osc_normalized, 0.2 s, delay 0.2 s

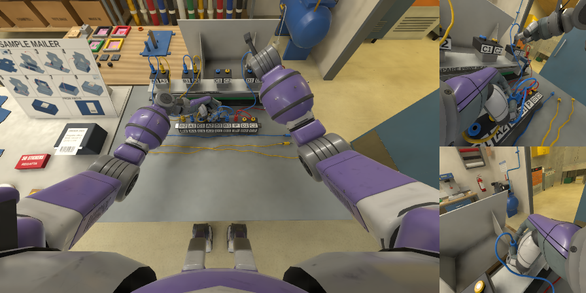R 689 -124 176, 58 41 -71, 59 -81 1, 2, tips 17 35 107, 18 59 108, 6 45 63, -10 43 56. L 511 -1 66, -35 -74 -57, -89 45 -4, 2, tips 18 -35 107, 19 -59 108, 6 -45 63, -10 -43 56. Base. Head 0 63. Camera 118 0 560, 45 0 -89, 0 -100 0

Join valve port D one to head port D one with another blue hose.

[0.000, 0.000, 0.000, 0.000, 0.000, 0.000, 1.00, 0.000, 0.000, 0.000, 0.000, 0.000, 0.000, 0.000, 0.000, 0.000, 0.000, 0.000, 0.000, 0.000, 0.000, 0.000, 0.000, 0.000, 0.000, 0.99, 0.003, -0.016, -0.013, 0.004, 0.018, -0.010, 0.000, 0.000, 0.000, 0.000, 0.000, 0.000, 0.000, 0.000, 0.000, 0.000, 0.000]
